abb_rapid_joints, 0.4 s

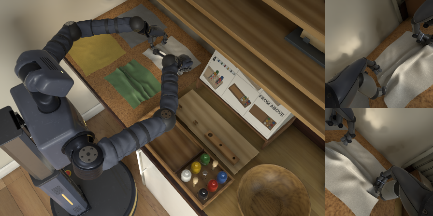R joints 79 0 -88 55 -131 55 -131, 695 88 15, 8 3 -100, 95 29 8, 0, tips 16 42 122, 23 56 125, 6 54 124, -10 43 56, -22 42 51. L joints 67 45 -65 82 53 -62 33, 677 280 32, 2 0 -100, -100 5 -2, 44, tips 15 -17 124, 24 -76 126, 7 -76 126, -10 -40 66, -22 -39 60. Torso joints 701. Base. Camera 67 -691 1332, 27 42 -87, 84 -55 0
T_ROB_R: MoveAbsJ [78.9,0.1,-87.7,55.3,-130.6,54.7,-130.5], vmax, fine, tool0;
T_ROB_R: g_MoveTo 0.0;
T_ROB_R: Set_thumb [16.0,42.5,122.1];
T_ROB_R: Set_index [23.1,55.7,124.6];
T_ROB_R: Set_middle [5.9,54.0,124.0];
T_ROB_R: Set_ring [-10.0,42.9,55.7];
T_ROB_R: Set_little [-21.8,41.7,50.9];
T_ROB_L: MoveAbsJ [66.8,45.5,-65.1,81.7,53.0,-62.2,33.0], vmax, fine, tool0;
T_ROB_L: g_MoveTo 44.0;
T_ROB_L: Set_thumb [15.3,-17.0,123.9];
T_ROB_L: Set_index [23.6,-75.8,125.7];
T_ROB_L: Set_middle [6.6,-76.2,125.6];
T_ROB_L: Set_ring [-9.7,-40.2,66.0];
T_ROB_L: Set_little [-21.6,-39.1,59.6];
Set_torso [700.6];
Set_base [0.0,0.0,0.0];

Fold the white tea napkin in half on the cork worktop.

T_ROB_R: MoveAbsJ [78.7,-0.1,-87.8,54.6,-130.6,54.4,-130.8], vmax, fine, tool0;
T_ROB_R: g_MoveTo 0.3;
T_ROB_R: Set_thumb [16.3,52.0,118.4];
T_ROB_R: Set_index [22.3,50.3,122.3];
T_ROB_R: Set_middle [5.6,49.4,121.5];
T_ROB_R: Set_ring [-10.2,42.4,55.9];
T_ROB_R: Set_little [-21.1,40.9,51.6];
T_ROB_L: MoveAbsJ [66.0,44.9,-65.3,80.6,53.1,-61.6,32.6], vmax, fine, tool0;
T_ROB_L: g_MoveTo 44.1;
T_ROB_L: Set_thumb [15.4,-16.9,123.9];
T_ROB_L: Set_index [24.4,-76.3,125.6];
T_ROB_L: Set_middle [6.6,-76.3,125.6];
T_ROB_L: Set_ring [-9.7,-40.2,66.1];
T_ROB_L: Set_little [-21.4,-39.1,59.6];
Set_base [0.1,0.0,0.0];
